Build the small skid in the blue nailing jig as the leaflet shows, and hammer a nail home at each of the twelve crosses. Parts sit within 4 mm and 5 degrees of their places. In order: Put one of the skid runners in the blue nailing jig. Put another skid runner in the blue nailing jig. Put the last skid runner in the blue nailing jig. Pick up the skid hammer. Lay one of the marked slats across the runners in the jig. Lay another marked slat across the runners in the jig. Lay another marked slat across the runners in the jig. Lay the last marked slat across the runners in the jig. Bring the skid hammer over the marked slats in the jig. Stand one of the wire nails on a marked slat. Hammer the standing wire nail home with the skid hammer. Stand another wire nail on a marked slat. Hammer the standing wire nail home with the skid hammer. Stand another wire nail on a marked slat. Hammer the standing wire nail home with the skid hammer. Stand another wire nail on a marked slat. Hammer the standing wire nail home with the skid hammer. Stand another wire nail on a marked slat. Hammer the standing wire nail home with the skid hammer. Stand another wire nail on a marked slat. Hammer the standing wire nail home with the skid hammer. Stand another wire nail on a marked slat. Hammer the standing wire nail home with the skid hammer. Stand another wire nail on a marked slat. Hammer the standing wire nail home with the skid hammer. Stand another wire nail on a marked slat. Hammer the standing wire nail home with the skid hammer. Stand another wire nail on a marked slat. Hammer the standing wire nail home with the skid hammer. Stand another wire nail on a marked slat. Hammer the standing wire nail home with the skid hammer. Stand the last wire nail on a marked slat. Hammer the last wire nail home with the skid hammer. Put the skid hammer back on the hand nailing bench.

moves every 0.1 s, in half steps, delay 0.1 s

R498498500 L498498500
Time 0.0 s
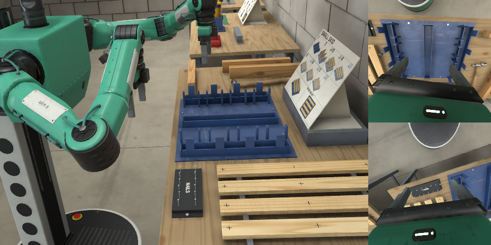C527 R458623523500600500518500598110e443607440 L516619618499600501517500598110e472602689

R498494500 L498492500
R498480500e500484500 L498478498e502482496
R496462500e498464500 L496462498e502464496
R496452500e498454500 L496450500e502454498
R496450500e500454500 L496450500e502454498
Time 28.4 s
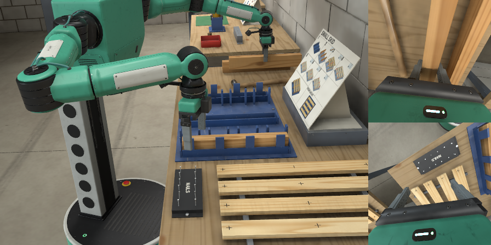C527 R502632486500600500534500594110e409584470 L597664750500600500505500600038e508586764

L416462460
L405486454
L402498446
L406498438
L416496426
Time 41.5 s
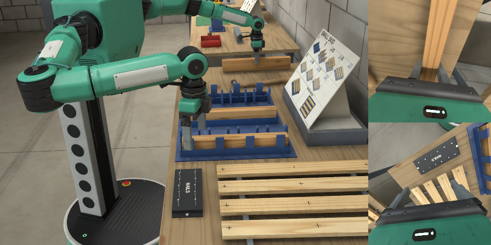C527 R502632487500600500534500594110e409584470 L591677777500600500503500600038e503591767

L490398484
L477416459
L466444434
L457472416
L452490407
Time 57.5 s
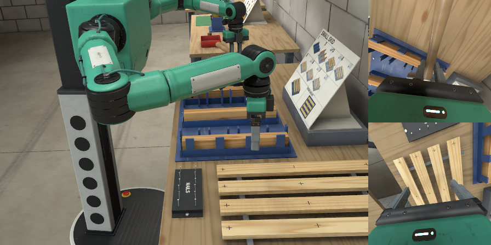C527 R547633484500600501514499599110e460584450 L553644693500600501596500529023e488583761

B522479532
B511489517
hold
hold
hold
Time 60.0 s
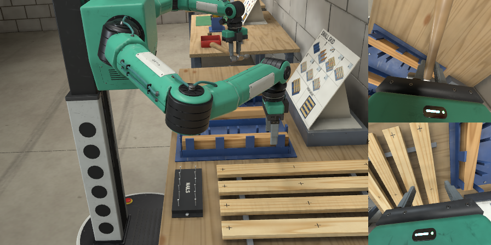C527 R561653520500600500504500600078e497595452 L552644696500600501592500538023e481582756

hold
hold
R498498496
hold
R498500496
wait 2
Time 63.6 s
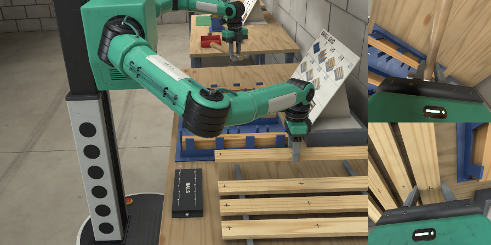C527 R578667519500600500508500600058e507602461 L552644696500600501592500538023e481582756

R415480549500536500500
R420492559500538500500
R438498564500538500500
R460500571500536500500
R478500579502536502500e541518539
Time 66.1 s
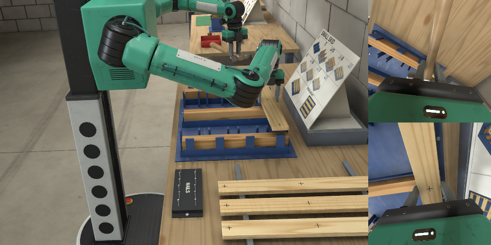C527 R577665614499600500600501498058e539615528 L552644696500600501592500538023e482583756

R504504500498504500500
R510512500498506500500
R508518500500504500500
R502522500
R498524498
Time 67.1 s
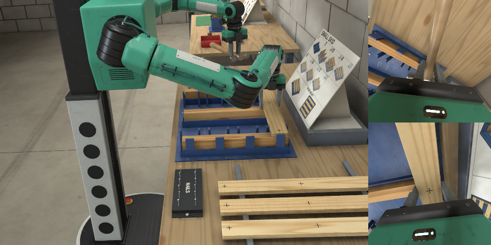C527 R579670614500600500600500494058e538616530 L552644696500600501592500538023e482583756

hold
hold
R498514496500500500514
R498514496500500500510
hold
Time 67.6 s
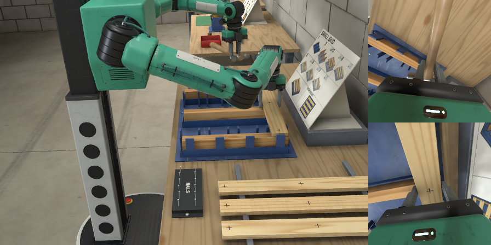C527 R579670614500600500600500494069e538617530 L552644696500600501592500538023e482583756

R498508496500500500500
R498506496
R498492498
R498480498
R498478500
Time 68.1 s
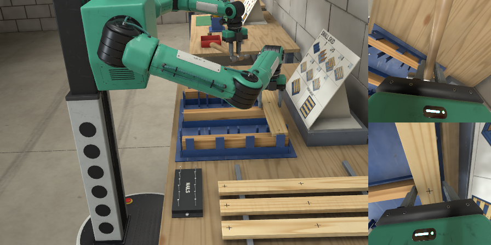C527 R579670614499600500600501494068e538617530 L552644696500600501592500538023e482583756

hold
R496496498
hold
R498498498500500500460
R498498498500500500460
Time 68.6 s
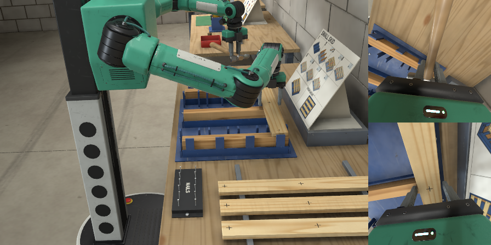C527 R579668614499600500600500494068e539615530 L552644696500600501592500538023e482583756

R498498498500500500460
R498498498500500500490
R498498498500500500490
R498498498500500500490
R498496498
R498484498
R498472496
R498476496
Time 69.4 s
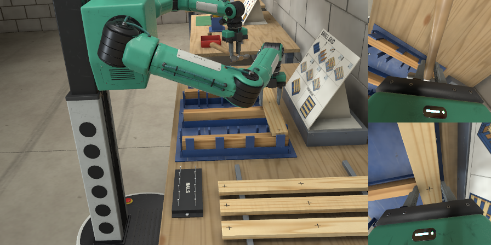C527 R579667614499600500600501494058e539615530 L552644696500600501592500538023e482583756

R498488496
R498494498
hold
R498498498
R500506498500496498500
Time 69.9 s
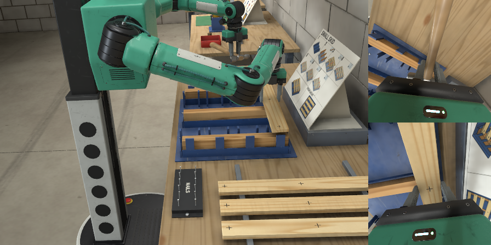C527 R579664614499600500600501494058e540614529 L552644696500600501592500538023e482583756

R502512498500494498500
R502520498500496500500
R500524498
R498528498e490520506
R498536498
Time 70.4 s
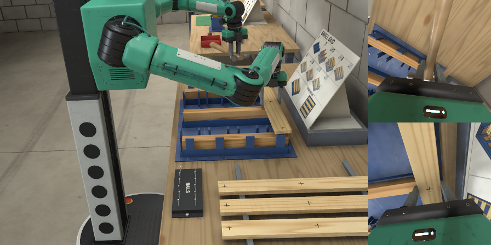C527 R580667614500600499600500497058e539614530 L552644696500600501592500538023e482583756

R498534498
hold
hold
hold
R496514496500500502514
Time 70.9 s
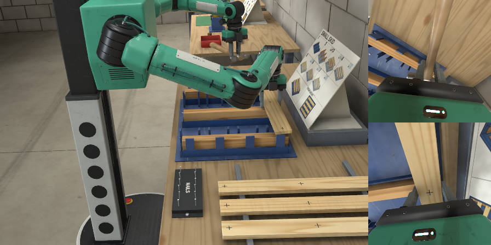C527 R580670614501600500600499497058e538617531 L552644696500600501592500538023e482582756

R496514496500500502510
hold
hold
R494504498
R494492498
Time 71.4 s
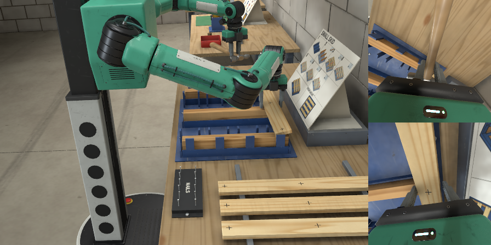C527 R580671614499600500600501497067e538617531 L552644696500600501592500538023e482582756

R496484500
hold
hold
hold
hold
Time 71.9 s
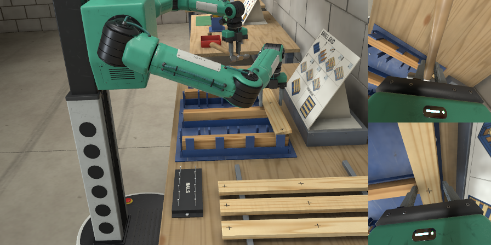C527 R580669614500600500600500498068e539616531 L552644696500600501592500538023e481582756

R498498498500500500460
R498498498500500500460
R498498498500500500460
R498498498500500500490
R498498498500500500490
R498498498502500498490
R498488496
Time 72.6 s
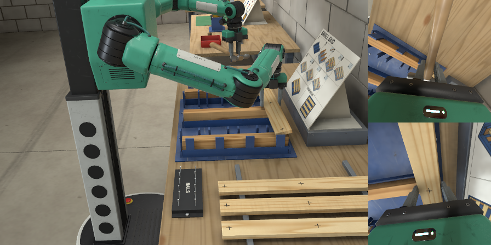C527 R580669614499600500600501497059e539616531 L552644696500600501592500538023e482582756

R496472496500500500500
R496468496
R496480498
R498492498
hold
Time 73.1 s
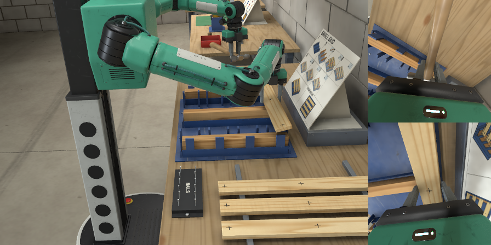C527 R580664614500600499600500497059e539614530 L552644696500600501592500538023e482582756

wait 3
R496506502500502500500
R496516504
R496522502500502500500
R498524498
R498524498
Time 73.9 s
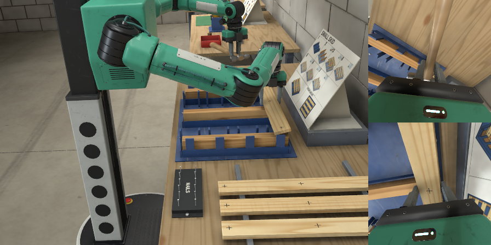C527 R579668615499600500600501497059e539615531 L552644696500600501592500538023e482582756

R496528500
R496528500
hold
R498514498
hold
R498514498502500500514
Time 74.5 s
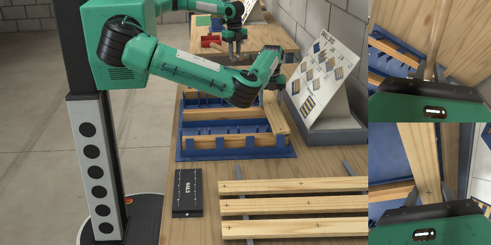C527 R579670615500600499600500496059e538616531 L552644696500600501592500538023e482582756

R498514498502500500509
hold
hold
R498510498
R498500498
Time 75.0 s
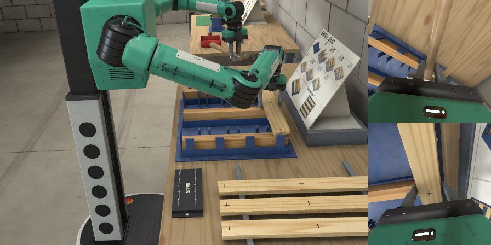C527 R579671615498600500600502497068e538617531 L552644696500600501592500538023e482582756

R498488498
R498486498
R496490496
R496496496
hold
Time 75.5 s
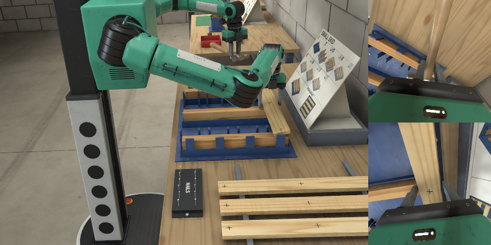C527 R579669615499600500600501496068e539616530 L552644696500600501592500538023e482582756

R498498498500500500460
R498498498500500500460
R498498498500500500460
R498498498500500500490
R498498498500500500490
R498498498500500498490
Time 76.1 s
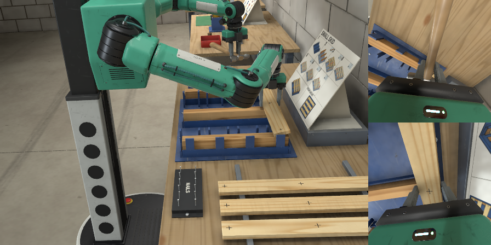C527 R579669615499600500600501496059e539616530 L552644696500600501592500538023e482582756

R498496498
R500482498
R500468498
R498472498
R498486498
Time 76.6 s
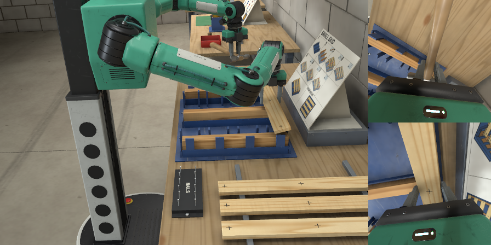C527 R579665615500600500600500496059e539614530 L552644696500600501592500538023e482582756

hold
hold
R496498498500500504500
R494500498500500508500
R494500498500502508500
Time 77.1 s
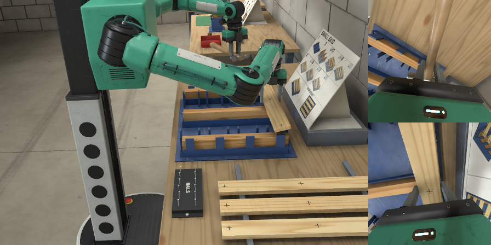C527 R579665615498600500600502496059e539614530 L552644696500600501592500538023e482582756

R494500498500502508500
R494500498500500508500
R494500496500498508500
R494500496500500508500
R494500498500500506500
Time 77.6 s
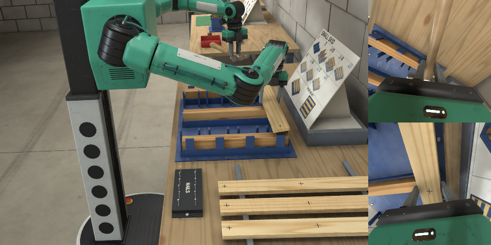C527 R578666615490599500599510496059e539614532 L552644696500600501592500538023e482582756

R496500498500500504500
hold
hold
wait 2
R496506498
R496516498
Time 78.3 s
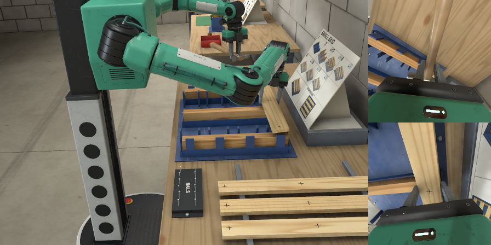C527 R578666615487599500599513496059e539615533 L552644696500600501592500538023e482582756

R496520498
R498518498
R498510498
hold
hold
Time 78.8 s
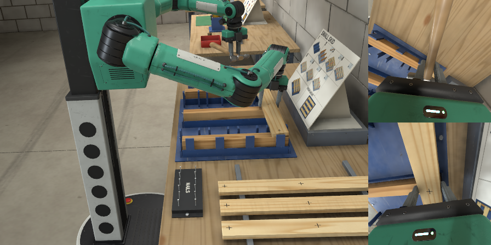C527 R578670615487599500599513496059e538616533 L552644696500600501592500538023e482582756

hold
R498506498500500498519
hold
hold
hold
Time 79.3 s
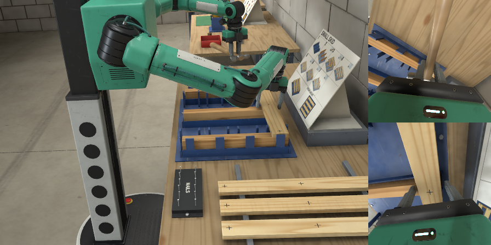C527 R578671615487599500599513496078e538617533 L552644696500600501592500538023e482582756

R498492496500500498500
R500470496500500492500e502496496
R500446492500498488500
R497430470502488486500
R494430442502480486500
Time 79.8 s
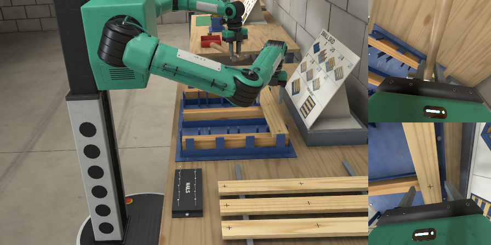C527 R578664614493600500600507498078e539615531 L552644696500600501592500538023e482582756

R489452418502472490500
R485478406500466496500
R485492400500462500500
R483494400500462502500
R483494400500464502500
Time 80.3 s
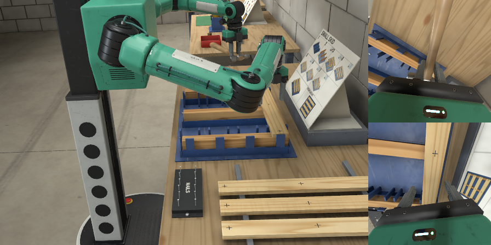C527 R575655591500600500596500527078e537610508 L552644696500600501592500538023e482582756

R483494400500464502500
R483496400500462502500
R483496400500462500500
R483494400500464500500
R483494400500464502500
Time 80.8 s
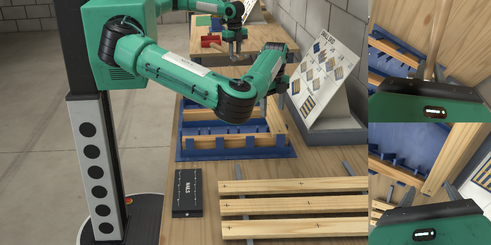C527 R571654564500600500581500559078e527606484 L552644696500600501592500538023e481582756

R483494400498464502500
R483494400498464500500
R483494400500462500500
R483494400500462502500
R483494400500464502500
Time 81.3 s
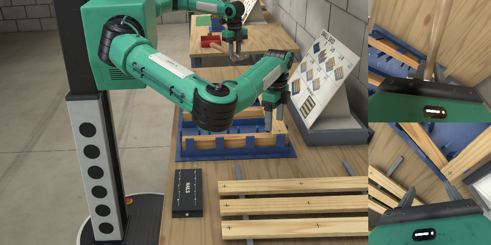C527 R567653537500600500555500583078e512600465 L552644696500600501592500538023e481582756

R483494402500464500500
R483494400500462500500
R485494400500462500500
R485494400500464500500
R483494406500466502500
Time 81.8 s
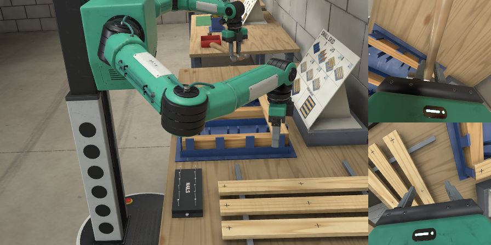C527 R563651511500600500524500597078e495595450 L552644696500600501592500538023e481582756

R486494422500472500500
R490494444500478500500
R495496470500488500500
R498498490
hold
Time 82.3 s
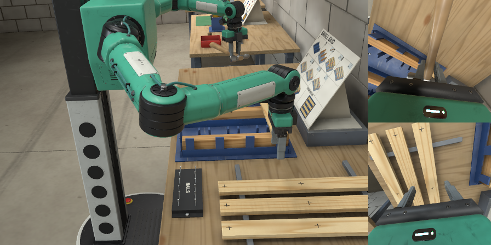C527 R561651495500600500504500600078e483591444 L552644696500600501592500538023e481582756

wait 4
R498498502
hold
hold
hold
R510518498
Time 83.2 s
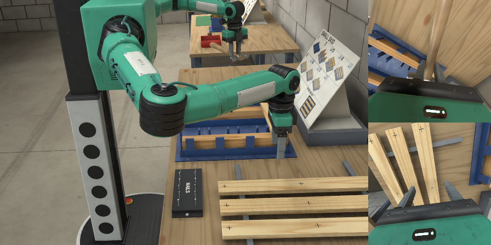C527 R561651496500600500504500600078e483591444 L552644696500600501592500538023e482582756

R526538497
R542556499
R550566498
R550572498
R546572497
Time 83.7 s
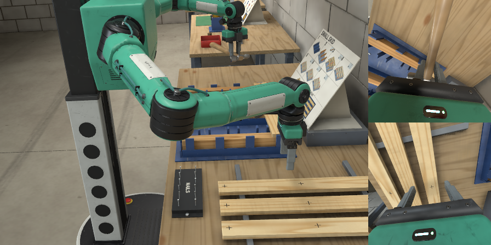C527 R570662495499600500504500600078e490596448 L552644696500600501592500538023e482582756

R536568497
R526564499
R518554497
R510542498
R504522500
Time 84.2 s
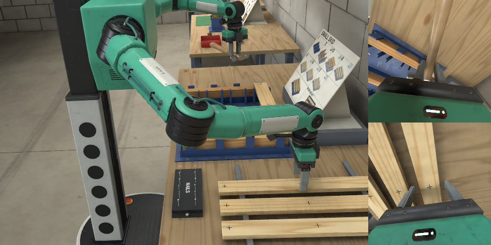C527 R579680495499600500504500600078e498604455 L552644696500600501592500538023e481582756

R500506500
hold
hold
R498498500500498500460
R498498500500498500460
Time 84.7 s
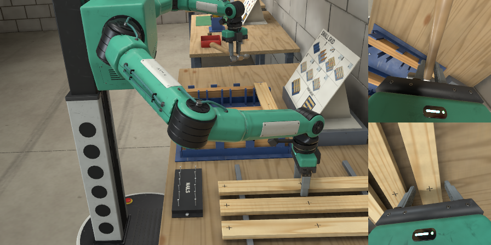C527 R580683495499600500504500600078e498605456 L552644696500600501592500538023e481582756

R498498500500500500460
R498498500500502498490
R498498498500500498490
R498498498500500500490
R498494500
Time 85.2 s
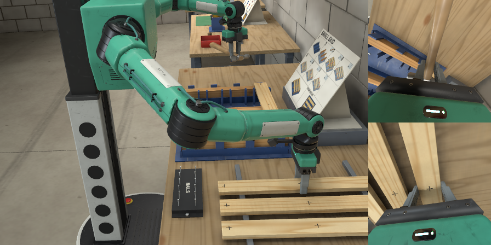C527 R580683495500600500503500600058e498605455 L552644696500600501592500538023e481582756

R498470500
R498440502
R496412508500504500500
R493402522500510500500
R488428554500520500500
